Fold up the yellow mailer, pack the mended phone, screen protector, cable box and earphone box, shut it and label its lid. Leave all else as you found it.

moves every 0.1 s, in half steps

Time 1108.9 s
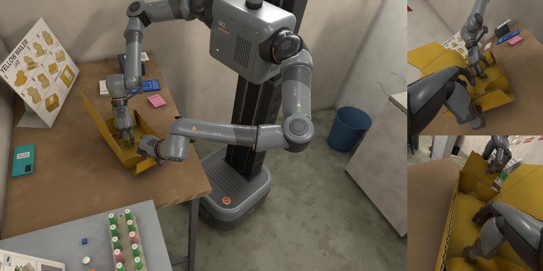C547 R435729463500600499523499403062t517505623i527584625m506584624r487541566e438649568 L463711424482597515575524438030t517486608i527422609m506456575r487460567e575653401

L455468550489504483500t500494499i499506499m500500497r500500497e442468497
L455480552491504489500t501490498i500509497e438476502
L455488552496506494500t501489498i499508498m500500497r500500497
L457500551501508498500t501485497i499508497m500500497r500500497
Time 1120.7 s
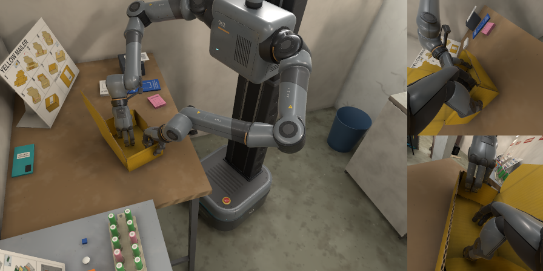C547 R435729463500600499523499403062t516505623i527584625m506584624r487541566e438649568 L463721439473595485561504421024t517471622i526428625m506431624r487459562e571657403

L482514473501496473500t500501500i500499500m500499500
L484516484510498478500t500502500i500498500m500499500
L491518495517500487500t500503500i500498500m500499500
L496516499513500492500
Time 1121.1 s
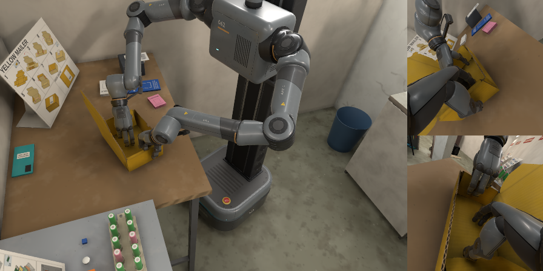C547 R435729463500600499523499403062t516505623i527584625m506584624r487541566e438649568 L461723437488599489562498421028t517472622i526426625m506429624r487459561e564656404

L501516496507498492500t500501501i500502500r500500506
L499518496t500497500i500504499m500503499r500501505
L500518494t500495499i500505499r500500503
L500518494503500497500t500496499
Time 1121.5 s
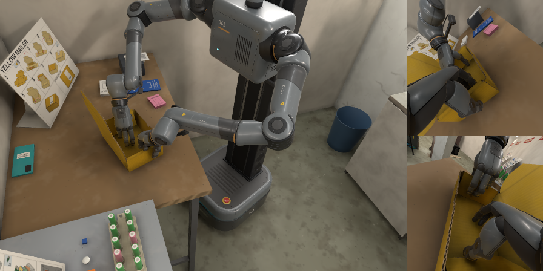C547 R435729463500600499523499403062t516506623i527585625m506585624r487541566e438649568 L461723438490599493562500421026t517471623i526427624m506428624r487460561e563656404

L501516492i500503500m500503500
hold
L503514492
L503514491t500499500m500503499
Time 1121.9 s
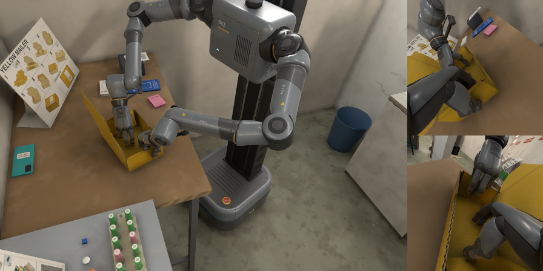C547 R435729463500600499523499403062t516506623i527585625m506585624r487541566e438649568 L461723438490599493561500421024t517469622i526428625m506429625r487459561e563656404

L503512491i500503499
hold
L501510490
Li500503500
L501508490
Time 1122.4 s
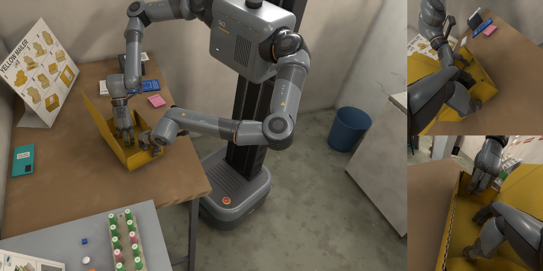C547 R435729463500600499523499403062t516506623i527585625m506585624r487541566e438649568 L461723437491599493561500421023t518468622i526428624m506429624r487458562e563656403

L501508490503498499500
L501506492504498499500
L501504492506498502500t500499500m500504499
L501504492506500502500
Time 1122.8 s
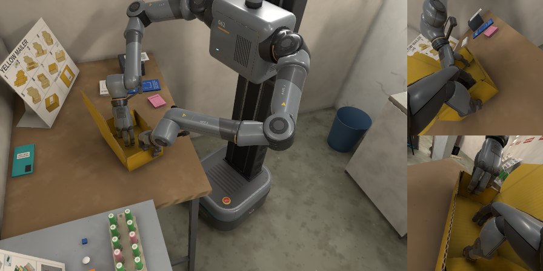C547 R435729463500600499523499403062t516506623i527585625m506585624r487541566e438649568 L462722437490599495561502421023t518468622i526428625m506429624r487459563e564656403

L498502493506500502500
L497500495
L497500495506498502500t500499500i500504499
L495498496t500498500i500505499m500505499
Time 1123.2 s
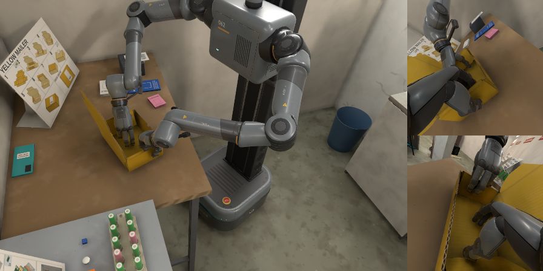C547 R435729463500600499523499403062t517505623i527584625m506584624r487541566e438649568 L462722437489599498561506421021t518467622i526429625m506430624r487459563e565656403

L495500496502500501500t500497499r500500499
Lt500496499i500505499m500505499
Lt500495499i500505499m500506499r500500499
Lt500495499i500506499m500506498r500500499
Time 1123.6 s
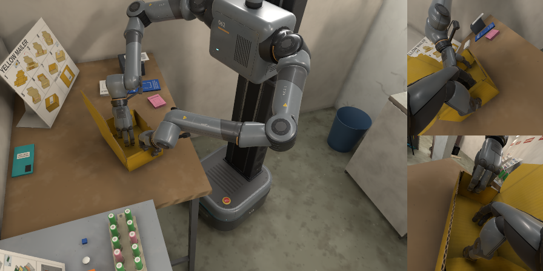C547 R435729463500600499523499403062t517505623i527584625m506584624r487541566e438649568 L462722437488599499561506421016t518464622i526431624m506432624r487459562e565656403

Lt500494498m500506498
Lt501492498i500506499m500507498r500500499
Lt501492498i500506499
Lt501491497i499507499m500507498r500500499
